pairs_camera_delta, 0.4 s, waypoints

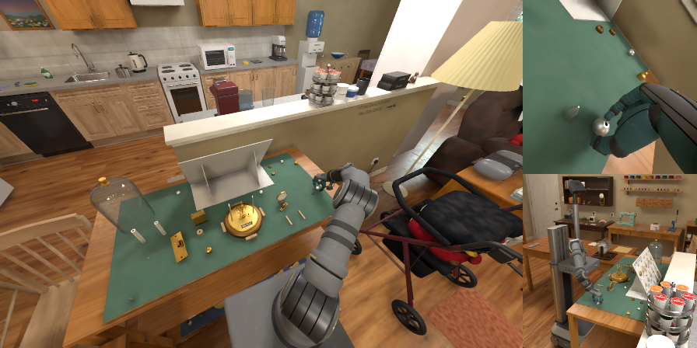R 299 71 922, 0 73 68, -52 -58 62, 16, tips 13 20 104, 13 59 105, 5 37 62. Base. Camera 710, 0 -73 -68

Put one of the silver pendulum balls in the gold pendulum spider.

position x=+0 y=+2 z=+2 rotation rx=+0.0 ry=+0.0 rz=+0.0 grip=-4 thumb thumb_x=+0 thumb_y=+4 thumb_z=+0 index index_x=+0 index_y=-3 index_z=+1 middle middle_x=+0 middle_y=+0 middle_z=+1 | base forward=+0 left=+0 turn_left=+0.0
